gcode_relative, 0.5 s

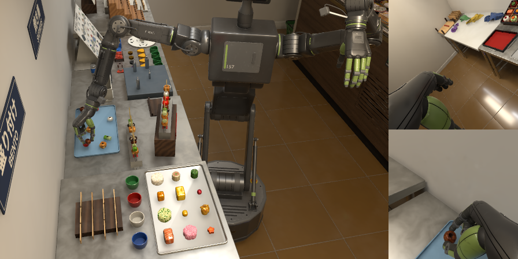R 329 -658 68, 35 22 -91, 56 -83 1, 10, tips 15 27 124, 16 62 126, 7 44 69, -10 41 61, -21 40 55. L 483 289 553, 0 0 -100, -100 0 0, 96, tips 15 12 123, 21 -106 124, 4 -106 125, -13 -107 122, -28 -104 102. Base. Camera 1566 -160 1161, -78 -2 -63, -5 100 3

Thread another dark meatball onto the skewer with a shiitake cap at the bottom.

T1 G91 G1 X-69.6 Y69.3 Z64.2 A0.2 B0.1 C19.9 S0.0
T2 G91 G1 X-0.6 Y0.0 Z0.2
